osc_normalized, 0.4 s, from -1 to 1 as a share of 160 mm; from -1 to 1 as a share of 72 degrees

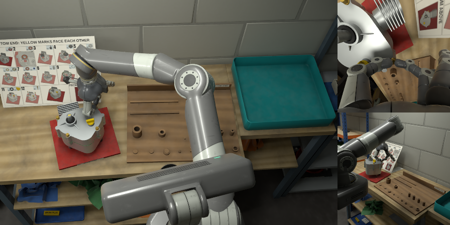R 652 290 165, 1 0 -100, 89 -46 1, 4, tips 0 -15 158, 30 117 163, 0 12 160, -30 117 164. Base. Camera -229 240 1441, 52 -15 -84, -21 -98 4

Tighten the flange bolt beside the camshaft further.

[0.000, -0.006, -0.026, 0.000, 0.000, 0.000, 0.99, 0.000, 0.014, -0.010, 0.000, -0.019, 0.012, 0.000, -0.014, -0.010, 0.000, -0.024, 0.015, 0.000, 0.000, 0.000]
